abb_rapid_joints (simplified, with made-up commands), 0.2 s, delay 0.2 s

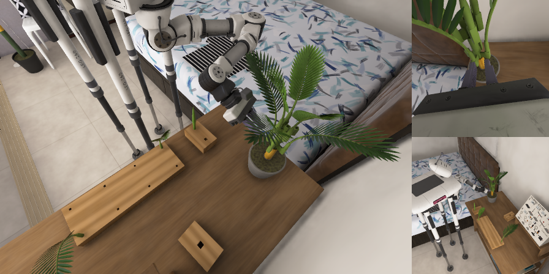R joints -50 86 90 143 -31 -93 -86, 702 -113 245, 83 -2 -55, -4 -100 -2, 19. Torso joints 673. Base. Camera 718 -505 754, -25 46 -85, 86 50 2
MoveAbsJ [-50.1,85.8,89.6,142.8,-31.0,-92.9,-86.3], v10, fine, tool0;
g_MoveTo 19.1;
Set_torso [672.8];
Set_base [0.0,0.0,0.0];

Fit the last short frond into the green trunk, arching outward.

MoveAbsJ [-58.5,86.3,90.8,144.4,-37.8,-72.4,-71.4], v200, fine, tool0;
Set_base [0.1,-0.2,0.0];
